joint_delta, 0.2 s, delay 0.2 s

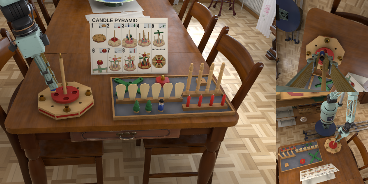R joints 2 30 120 -30 31 104, 673 -114 889, 2 -26 -96, 99 16 -2, 22. Torso joints 33. Base. Camera -358 -345 1544, 82 -11 -57, -11 -99 4

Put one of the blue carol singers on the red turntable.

R509523491491475499490
